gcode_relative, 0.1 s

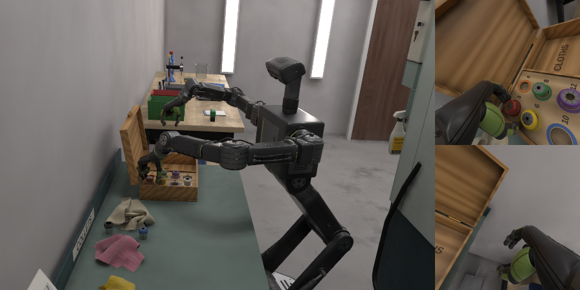R 427 -469 188, 1 1 -100, 90 -43 0, 46, tips 15 16 124, 23 77 126, 6 77 125, -10 41 66, -22 39 59. L 582 -63 88, 1 0 -100, -67 75 0, 50, tips 15 -14 124, 24 -79 125, 6 -79 125, -10 -40 66, -22 -39 59. Base. Camera 797 1400 792, -30 -89 -35, -95 30 7

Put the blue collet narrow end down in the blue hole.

T1 G91 G1 X0.0 Y0.0 Z0.0 A0.0 B0.0 C0.0 S45.8
T2 G91 G1 X-2.4 Y3.0 Z9.3 A0.0 B0.1 C0.7 S49.7
